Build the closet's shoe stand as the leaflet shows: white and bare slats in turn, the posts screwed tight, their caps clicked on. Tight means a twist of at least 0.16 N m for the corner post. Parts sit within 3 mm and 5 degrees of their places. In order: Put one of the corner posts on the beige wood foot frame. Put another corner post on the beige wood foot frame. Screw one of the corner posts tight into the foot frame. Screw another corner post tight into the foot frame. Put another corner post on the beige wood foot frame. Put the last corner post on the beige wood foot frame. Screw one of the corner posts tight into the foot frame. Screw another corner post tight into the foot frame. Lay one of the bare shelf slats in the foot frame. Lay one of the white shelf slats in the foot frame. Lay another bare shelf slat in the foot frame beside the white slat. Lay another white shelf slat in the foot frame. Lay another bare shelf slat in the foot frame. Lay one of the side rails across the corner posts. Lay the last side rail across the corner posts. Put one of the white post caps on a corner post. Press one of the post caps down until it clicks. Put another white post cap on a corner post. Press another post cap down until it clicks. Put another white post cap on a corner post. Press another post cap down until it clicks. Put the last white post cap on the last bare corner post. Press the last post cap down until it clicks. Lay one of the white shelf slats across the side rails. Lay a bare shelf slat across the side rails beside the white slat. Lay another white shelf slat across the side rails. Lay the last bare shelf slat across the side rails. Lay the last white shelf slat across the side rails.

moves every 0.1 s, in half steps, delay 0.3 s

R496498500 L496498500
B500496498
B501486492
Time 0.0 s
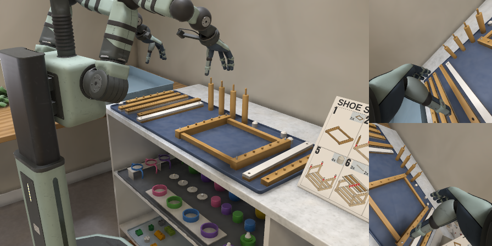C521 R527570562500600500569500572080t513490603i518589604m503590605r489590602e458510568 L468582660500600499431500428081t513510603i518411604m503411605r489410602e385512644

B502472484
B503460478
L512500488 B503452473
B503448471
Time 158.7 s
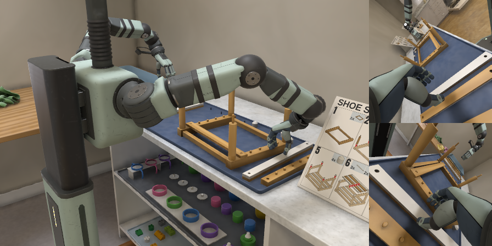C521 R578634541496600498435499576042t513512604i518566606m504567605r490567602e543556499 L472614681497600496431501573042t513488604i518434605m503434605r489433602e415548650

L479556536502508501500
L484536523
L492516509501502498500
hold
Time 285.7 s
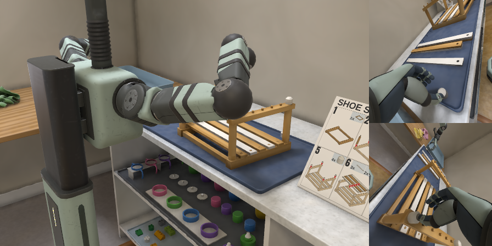C521 R538594541514599507470497595030t513518605i518561605m503561606r489561602e527559451 L418635696501596472400500497038t513486604i518435605m503435605r490435602e379564649

R535502476498502503500t501493500i500506500m500505499r500506500 L498506496513490501500
R546502469500504504500t500490501m500505500 L497508494517488503500
R551500467500504504500t500495500 L504508493520488502500
R557498466497502505500 L505510491520490502500
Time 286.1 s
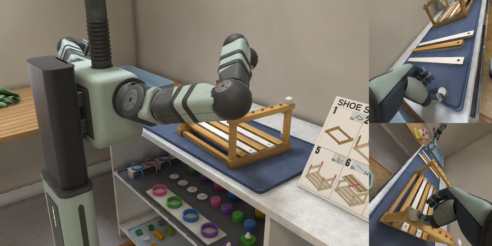C521 R543594538512599506471498596037t513515604i518564605m503564605r489565602e527560451 L418636696502598478400500492038t513486604i518435605m503435605r490435602e374567648

R566500462497502505500t500501500 L496518491520490505500e475598476
R574502455497504505500 L492524493522486506500t500498500i500502500m500501500r500501500e471578467
R579506451497506505500 L494526494515488502500t500495500i500505500m500505500r500504500e476546474
R583512448497506505500 L499526497507496500500t500492500i500508500m500508500r500508500e486514485
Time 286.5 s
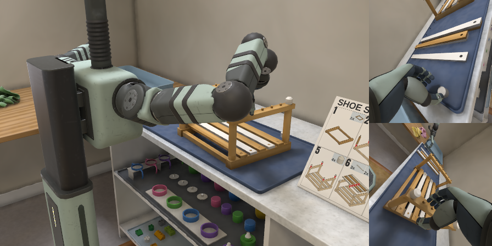C521 R554594532508600505473498596042t513511604i518566605m503566605r489567602e528560452 L419639695501600491401500485038t513486604i518435605m503435605r490435602e367588643

R583518448497504505500e511462534 L500520500t500490500i500510500m500510500r500510500
R581524452497504505500e510452543 Lt500496500i500506500m500505500r500504500
R574528455496504502500e514462547 L498500499t500497500i500505500m500505500r500504500
R566534457496504502500 Lt500498499i500502499m500500499r500505500
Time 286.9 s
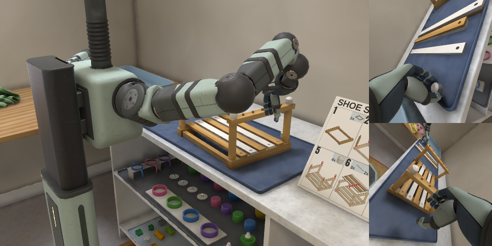C521 R572597521503600502476499597041t513512605i518566605m503566605r489567602e530554457 L418645695500600499402500480023t513478604i518443606m503443605r490443602e363594639

R549530468 Lt500493498i500504498m500501499
R531524479499502502500 Lt501489497i500505498m500501499
R514512487 Lm500502499
R503504495 Li499506499m500503500r500501500
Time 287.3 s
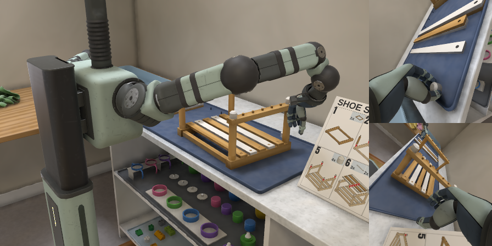C521 R587605512500600500478500598041t513512605i518566605m503566605r489567602e534549467 L418645695500600499402500480019t513477604i518446605m503445605r490449602e363594639

Lm500504499
Lt501491498i499507498r500501500
Lt501490498i500508498r500501500
hold
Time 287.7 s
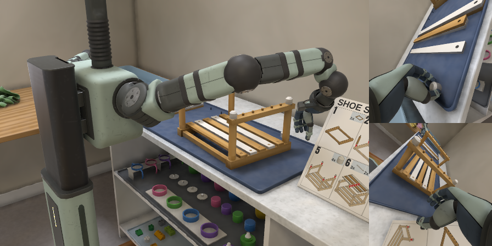C521 R588606511500600500479500598041t513512605i518566605m503566605r489567602e535549469 L418645695500600499402500480018t513476604i518446605m503445605r490450602e363594639

hold
hold
Lt501493498i499504499m501503499
L499496497
L499480497
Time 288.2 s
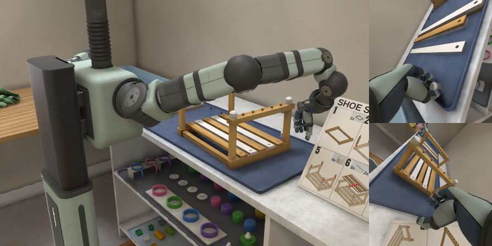C521 R588606511500600500479500598041t513512605i518566605m503566605r489567602e535549469 L418645695500600499402500480018t513476604i518447605m503445605r490451602e363594639

L499460497e498478503
L499454497e497470505
L499458497e498472503
L498472499
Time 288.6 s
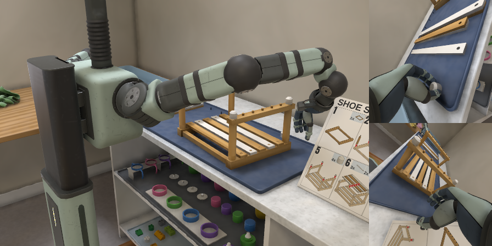C521 R588606512500600500479500598041t513512605i518566605m503566605r489567602e535549469 L418640695500600499402500480018t513476604i518446606m504445605r490451602e363592640

hold
hold
hold
hold
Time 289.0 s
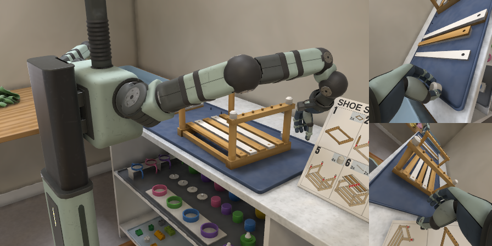C521 R588606511500600500479500598041t513512605i518566605m503566605r489567602e535549469 L418635695500600499402500480018t513476604i518446606m504445605r490451602e363588640

hold
R498500499
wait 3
Le497490498
L499498497
R498498499 L502498497e495482497
Le494478499
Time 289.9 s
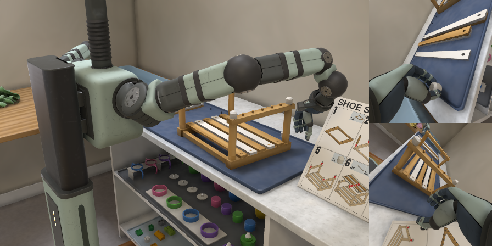C521 R588606512500600500479500598041t513512605i518566605m503566605r489567602e535550469 L418635695500600499402500480018t513476604i518446606m504445605r490451602e362588640

hold
L499500497e496486500
Le494480499
L499500497
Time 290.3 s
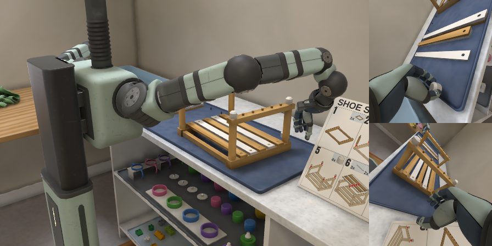C521 R588606512500600500479500598041t513512605i518566605m503566605r489567602e535550469 L418635695500600499402500480018t513476604i518446606m504445605r490451602e361585640

Le497486501
L501498498
Le498486499
hold
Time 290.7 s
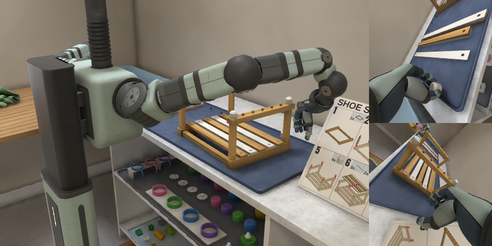C521 R588606512500600500479500598041t513512605i518566605m503566605r489567602e535549469 L418635695500600499402500480018t513476604i518446606m504445605r490451602e360581639

L498500499e497486501
L499500497e498484499
Re501498503 Le500482500
hold
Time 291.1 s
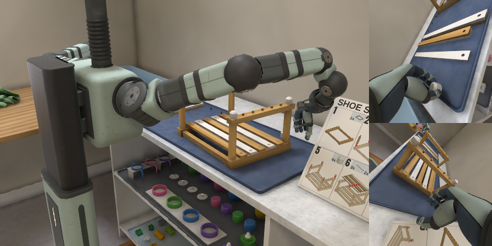C521 R588606512500600500479500598041t513512605i518566605m503566605r489567602e535549469 L418635695500600499402499480018t513476604i518446606m504445605r490451602e360579639

L498502499498500499500e500488500
Le500480500
L499500497
L499498497e501482498
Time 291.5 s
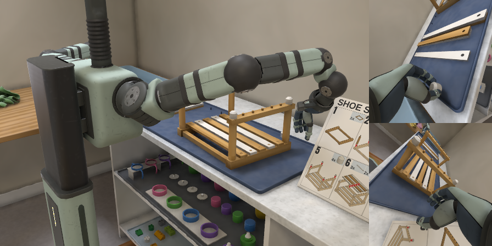C521 R588606512500600500479500598041t513512605i518566605m503566605r489567602e535549469 L418635695500600499402500480018t513476604i518446606m504445605r490451602e359576638

Le501478498
Le503480499
Le503480499
L498500499e503478499
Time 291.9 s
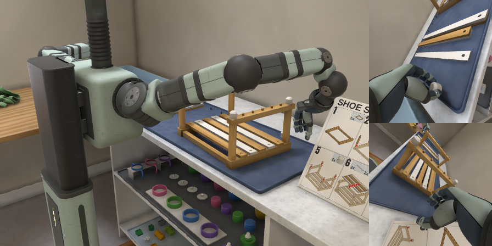C521 R588606512500600500479500598041t513512605i518566605m503566605r489567602e535549469 L418635695500600499402500480018t513476604i518446606m504445605r490451602e359571638

Le503476499
Le507472500
Le507474500
L498500496e507476500
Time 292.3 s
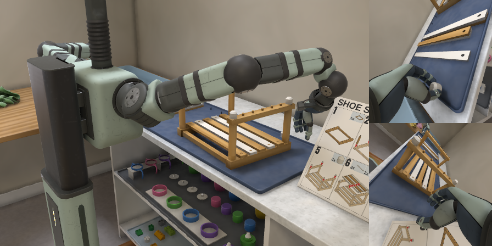C521 R588606512500600500479500598041t513512605i518566605m503566605r489567602e535549469 L418635695500600499402500480018t513476604i518446606m504445605r490451602e360566638

Le509474501
L500494496e510470499
L507478488m500502499e506470494
L516460477501502498500
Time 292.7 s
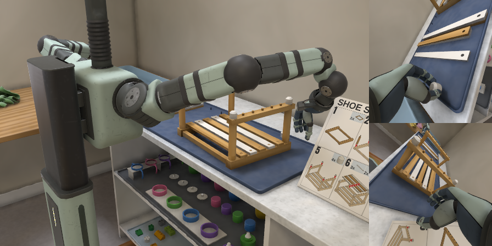C521 R588606512500600500479500598041t513512605i518566605m503566605r489567602e535549469 L418635695500600499402499480018t513476604i518446606m504445605r490451602e361560637

L524436466501504498500
L531420458500506500500e498456476
L537414452500506500500e502452473
L540416447498506499500m500502500e501458475
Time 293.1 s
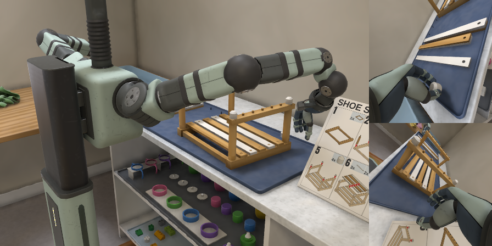C521 R588606512500600500479500598041t513512605i518566605m503566605r489567602e535549469 L423624690500600500402500482018t513476604i518446606m504445605r490451602e361553634

L543418446499508497500i500505498e507452472
L545424443501508498500t501491498i500506498m500503500e532412456
L551430435500510500500t501492498m500503499e559388446
L555438428498510499500i499505499e572394443
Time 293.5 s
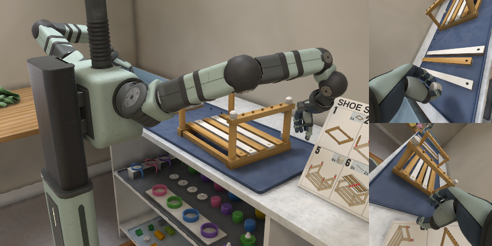C521 R588606512500600500479500598041t513512605i518566605m503566605r489567602e535549469 L431608680501600499401501486018t513476604i518446605m503445605r490451602e361542628

L554452430499510497500t501491498i499506499e569418448
L532474456499508497500t501490497i499507498m500503499e540458470
L508492486
Lt501492498i500506498
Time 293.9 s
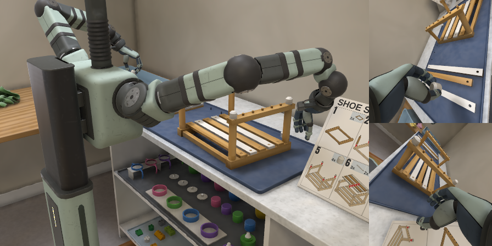C521 R589606512500600500479500598041t513512605i518566605m503566605r489567602e535549469 L443595665500600500400500494018t513476604i518446606m503445605r490451602e375520615

Lt500494498i500505498m500502499
hold
Li500505499
Lt500493498i500504499
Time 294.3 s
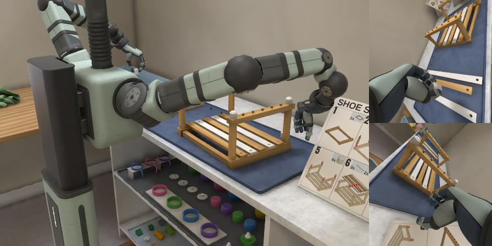C521 R588606512500600500479500598041t513512605i518566605m503566605r489567602e535549469 L444594664501600499400501495018t513476604i518447605m503445605r490451602e377519614

L497500501
hold
hold
hold
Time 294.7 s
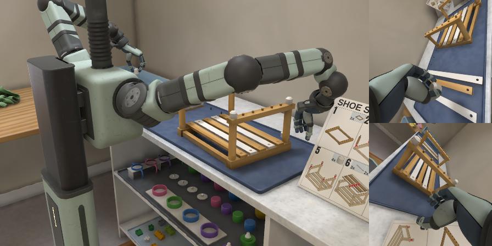C521 R588606512500600500479500598041t513512605i518566605m503566605r489567602e535549469 L445594664501600499400501495018t513476604i518447605m503445605r490451602e377519614

L497502498500498500500
L484518495500494500500e486508501
L467536493500488500500e466520499
L449556489500480500500e444536498
L435570485502476501500e429550496
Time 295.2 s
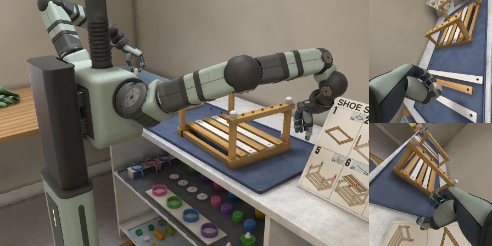C521 R588606512500600500479500598041t513512605i518566605m503566605r489567602e535549469 L444595664501600499400501494018t513476604i518447605m503445605r490451602e375520614

L429580482501474503500e424560495
L438582483501474503500t501492498i499505498m501503499e435562497
L478580483499476502500t501491498i499506498e465550517
L524568482499480502500t501490498
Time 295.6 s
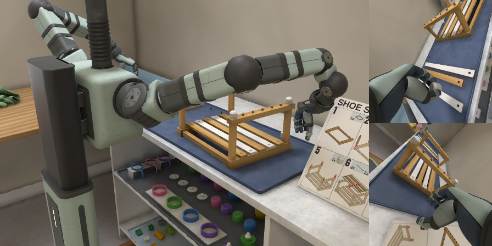C521 R588606512500600500479500598041t513512605i518566605m503566605r489567602e535549469 L430610660501600500403501476018t513476604i518447605m503445605r490451602e361530613

L570546487502488501500t501491498i500505499m500503499
L592524493t501493498
L577510494500498500500t501492498
L552506498e503584559
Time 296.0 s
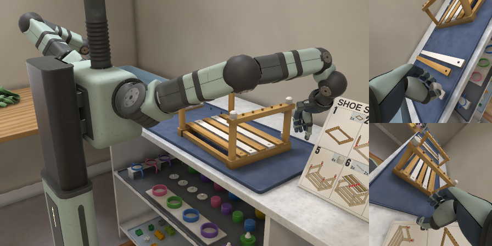C521 R588606512500600500479500598041t513512605i518566605m503566605r489567602e535550469 L434625657500600500407500462018t513476604i518447605m503445605r490451602e358540622

L543504497e490630561
L541502496e513626558
L545504498500502500500e533610554
L566502494
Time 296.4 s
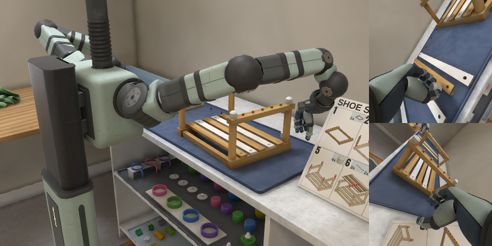C521 R589606512500600500479500598041t513512605i518566605m503566605r489567602e535549469 L447628657500600500408500461018t513476604i518447605m503445605r490451602e361558636

L587498486500504500500e604614564
L587476469502512501500t501491498i499506498e614574554
L573446454502522501500e604518539
L551424444502528501500m500504499e585478528
